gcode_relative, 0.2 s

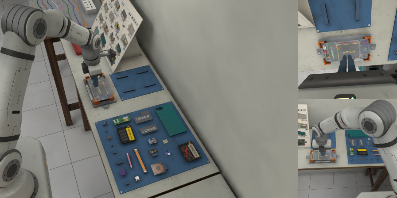R 431 408 55, 0 0 -100, 1 -100 0, 5. Camera 291 -598 965, 26 66 -71, 94 -35 2

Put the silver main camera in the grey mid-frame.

G91 G1 X-1.5 Y-45.7 Z-0.1 A0.0 B-0.1 C-0.6 S22.0
